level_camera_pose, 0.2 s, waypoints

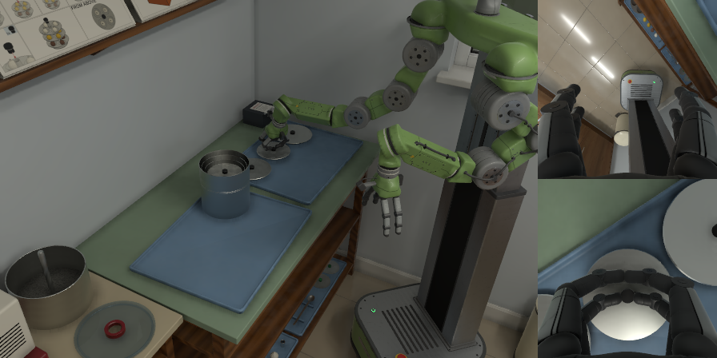R 21 1144 1945, -19 91 36, 89 0 46, 0, tips 19 -9 127, 18 3 126, -18 15 131, -18 -16 131. L 336 949 1213, 0 100 0, -27 0 96, 126, tips 18 74 147, 18 -74 147, -18 -74 147, -18 74 147. Base. Camera 1177, 0 56 83, 100 -1 0
R505786736481591536589500546000t500500500i500500500m500500500r500500500 L584737553500600500473500596126t500500500i500500500m500500500r500500500 B500500500

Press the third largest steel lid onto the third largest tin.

R505780735481591535588500547000i500499500m500488493r500512493
